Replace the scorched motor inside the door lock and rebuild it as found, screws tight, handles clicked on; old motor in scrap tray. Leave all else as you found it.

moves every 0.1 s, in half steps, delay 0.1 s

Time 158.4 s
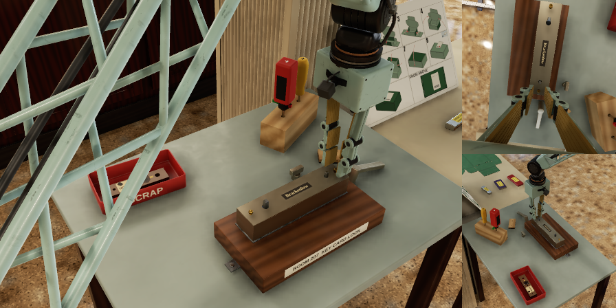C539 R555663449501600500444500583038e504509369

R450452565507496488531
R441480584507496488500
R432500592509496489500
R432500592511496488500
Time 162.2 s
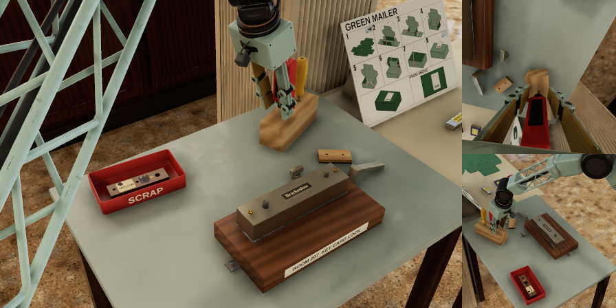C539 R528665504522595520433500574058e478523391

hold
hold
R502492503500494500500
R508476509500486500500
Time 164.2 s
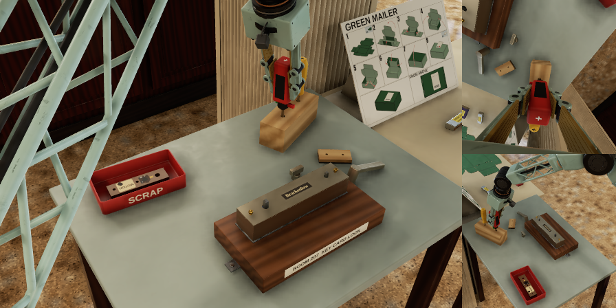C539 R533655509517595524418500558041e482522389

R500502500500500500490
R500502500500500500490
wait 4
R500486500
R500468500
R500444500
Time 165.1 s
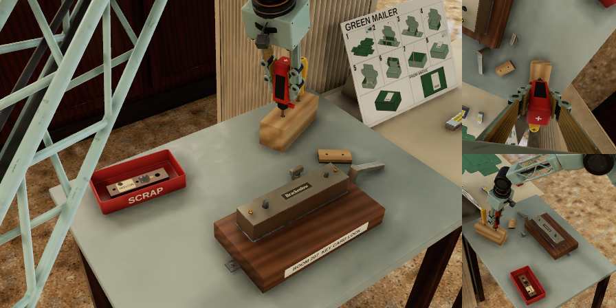C539 R533655509517595524418500558041e482521389

R500432500
R500426500
R499422498
R495422479
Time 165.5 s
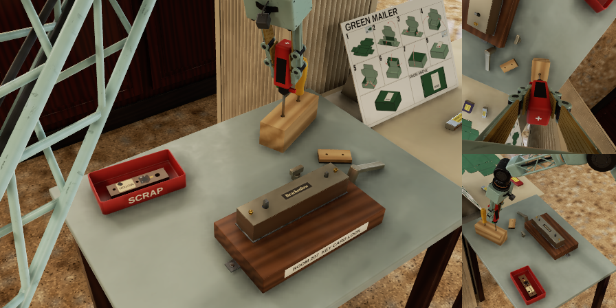C539 R533642509517595524418500558041e481516385

R489426455
R480444424
R476472403
R473494393497500502500
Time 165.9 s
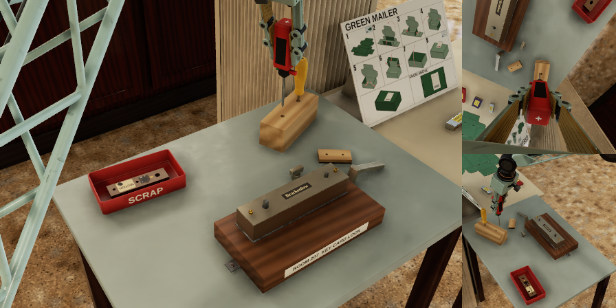C539 R530628500518595526418500558041e477502376

R473496388
R474498390
R474500390
R474500390495500503500
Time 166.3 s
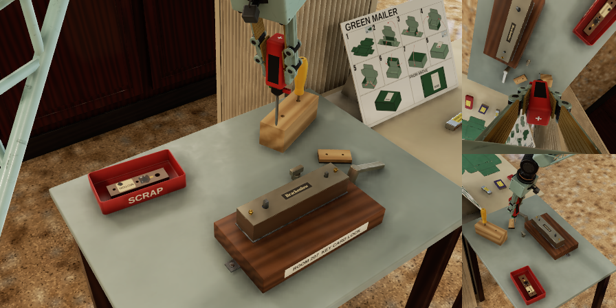C539 R524627477518595527418499557041e473485360

R475498391
R473498393496502505500
R472498391
R472500391
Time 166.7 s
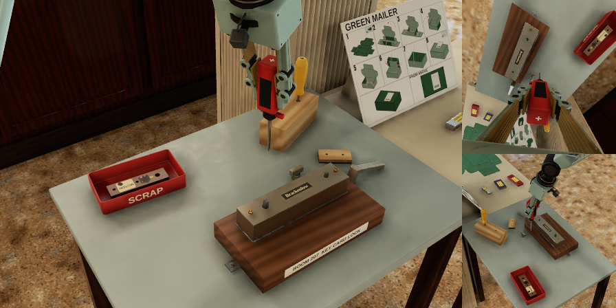C539 R519627454517595527418498558041e470473345

R475500391
R476500393
R477502398495500503500
R478512418
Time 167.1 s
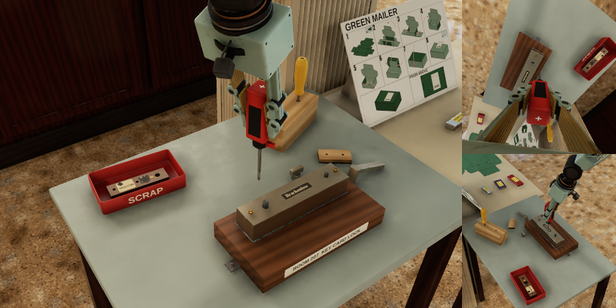C539 R513627431516595528418497558041e466463331

R486518444
R495516475
R499506491
hold
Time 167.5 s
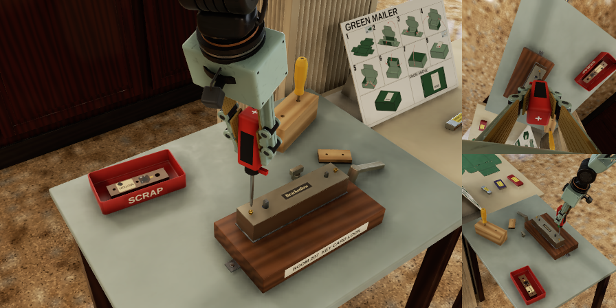C539 R510630417515595527418497558041e465460325

R501498502
hold
hold
R499504498502498499500
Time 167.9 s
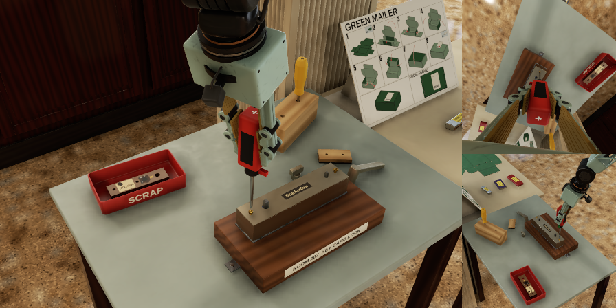C539 R510630418515596525419497558041e465460326

R498512497
R499516498
R500514500
R500512500
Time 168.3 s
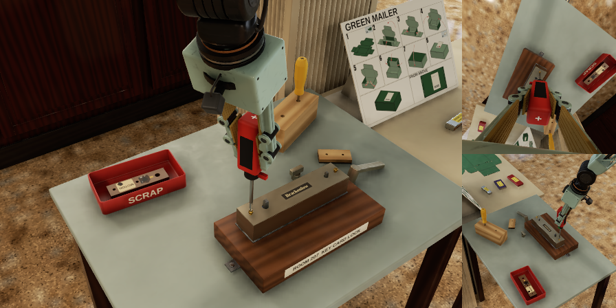C539 R510633417515595526418497557041e465461327

R500514500
hold
R498514501
hold
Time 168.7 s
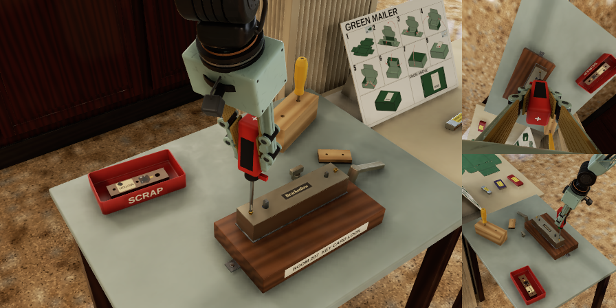C539 R510633417516595526418498557041e466461327

hold
hold
hold
R499514498
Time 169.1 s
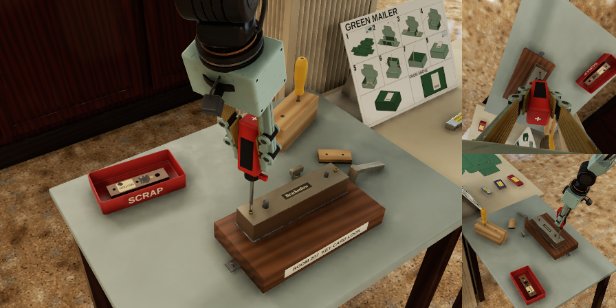C539 R510633417516595526418498557041e465461327

hold
hold
R498514501
hold
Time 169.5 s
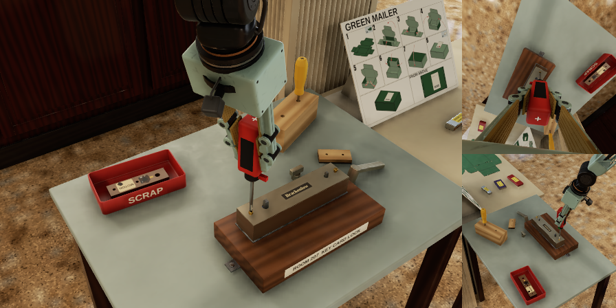C539 R510633417516595527418498557041e465461327

hold
R499514498
hold
hold
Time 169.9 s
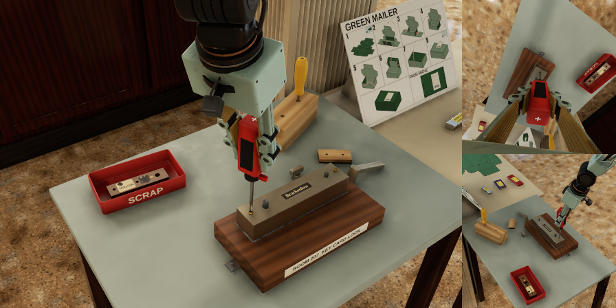C539 R510633417516595526418498557041e465461327

R498514501
hold
hold
hold
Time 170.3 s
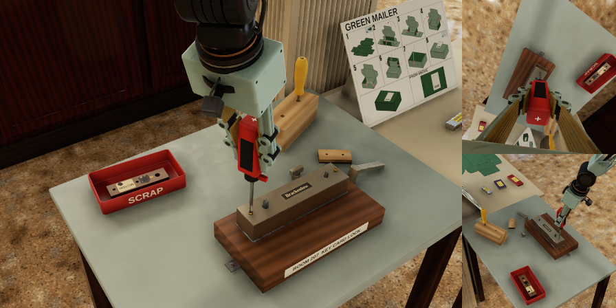C539 R510634417516595526418498557041e465461328

hold
hold
R499514498
hold
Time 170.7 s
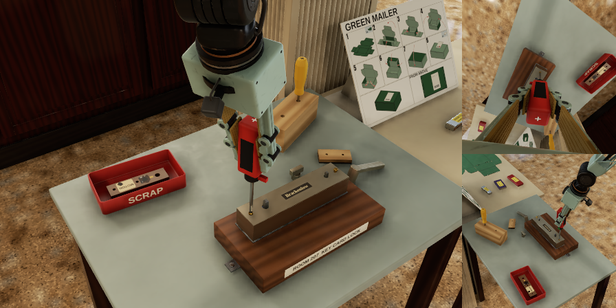C539 R510634417516595526418498557041e466461328

hold
R498514501
hold
hold
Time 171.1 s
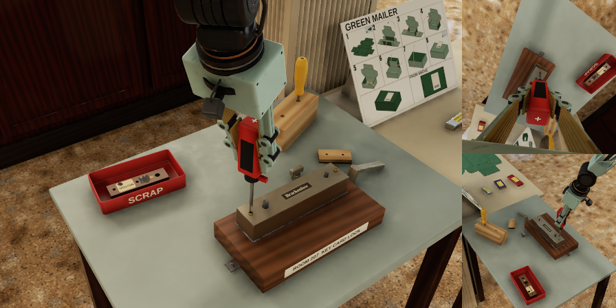C539 R510634417516595527418498557041e466461328

hold
hold
hold
hold
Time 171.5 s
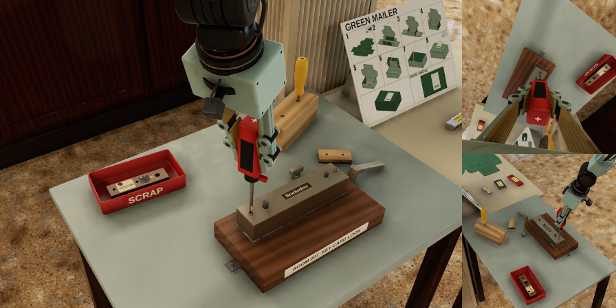C539 R510634417516595527417498556041e466461328

R500512500
hold
hold
hold
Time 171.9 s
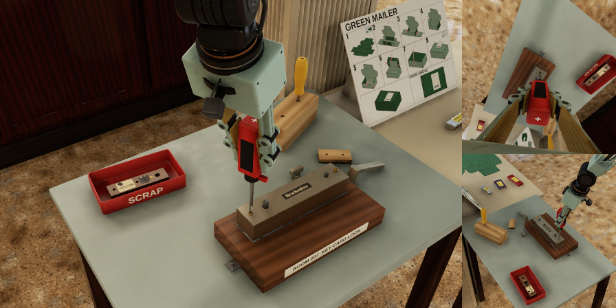C539 R510634417516595527417498556041e466461328

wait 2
R499488498
R504466502
R527452518
R555442538
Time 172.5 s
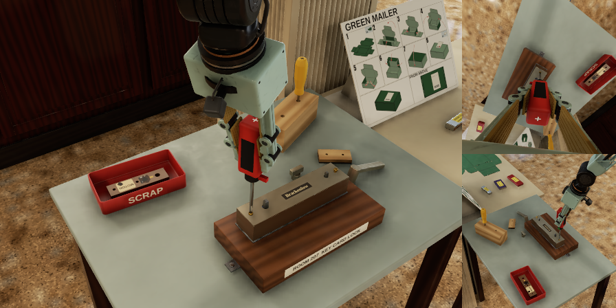C539 R511632418515595526418498557041e466461327

R574474549
R582498558
R586500555
R586498556
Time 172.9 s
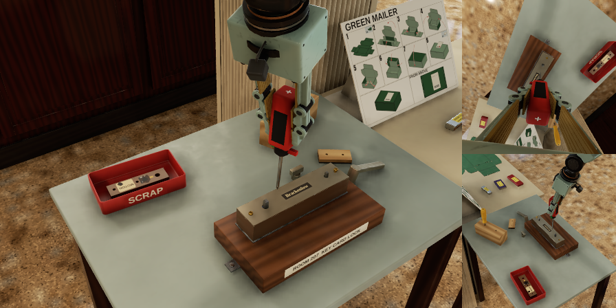C539 R526626429513596525418497557041e472464330

R587500557
R584500557
R583502555
R578506551
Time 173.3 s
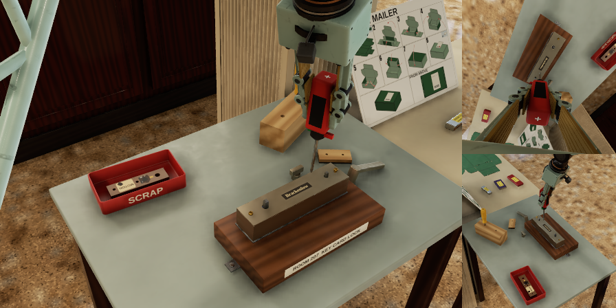C539 R544626441514596525418497557041e482472338

R561514541
R540520526
R518516512
hold
